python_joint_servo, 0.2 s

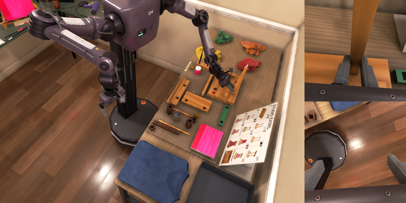R joints 12 118 -19 129 -68 18 125, 320 -402 1147, 0 0 -100, 0 -100 0, 110. L joints 41 52 -87 68 13 -29 -85, 620 422 875, 79 24 -57, 29 -96 0, 17. Torso joints 887. Base. Camera 865 -723 2000, -41 45 -80, 71 70 3
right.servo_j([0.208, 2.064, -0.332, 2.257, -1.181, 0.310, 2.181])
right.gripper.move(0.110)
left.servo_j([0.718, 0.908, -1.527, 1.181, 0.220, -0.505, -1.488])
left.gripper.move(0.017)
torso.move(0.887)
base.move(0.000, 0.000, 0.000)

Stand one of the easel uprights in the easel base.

right.servo_j([0.200, 2.062, -0.321, 2.255, -1.184, 0.311, 2.183])
left.servo_j([0.714, 0.891, -1.528, 1.153, 0.206, -0.487, -1.480])
left.gripper.move(0.000)
